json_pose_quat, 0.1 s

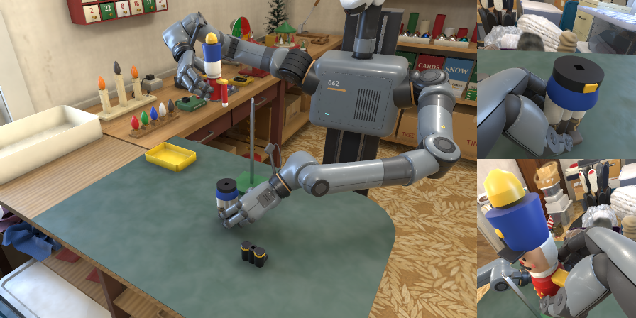R 474 -330 294, -3 82 -58, 100 3 -1, 42, tips 16 18 123, 26 76 125, 6 76 125, -14 43 56. L 642 -198 27, -6 -71 -70, -100 9 0, 35, tips 17 -21 124, 26 -73 125, 6 -73 124, -13 -40 65. Camera 1259 127 604, -77 -38 -51, -43 90 -1
{"right": {"position": [0.474, -0.330, 0.294], "rotation": [0.332, -0.620, -0.636, -0.318], "gripper": 0.042, "thumb": [0.016, 0.018, 0.123], "index": [0.026, 0.076, 0.125], "middle": [0.006, 0.076, 0.125], "ring": [-0.014, 0.043, 0.056]}, "left": {"position": [0.642, -0.198, 0.027], "rotation": [0.285, 0.623, -0.681, 0.260], "gripper": 0.035, "thumb": [0.017, -0.021, 0.124], "index": [0.026, -0.073, 0.125], "middle": [0.006, -0.073, 0.124], "ring": [-0.013, -0.040, 0.065]}}

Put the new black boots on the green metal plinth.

{"right": {"position": [0.473, -0.330, 0.294], "gripper": 0.027, "thumb": [0.019, 0.032, 0.121], "index": [0.026, 0.070, 0.124], "middle": [0.006, 0.069, 0.123], "ring": [-0.013, 0.043, 0.056]}, "left": {"position": [0.643, -0.189, 0.037], "ring": [-0.013, -0.041, 0.066]}}
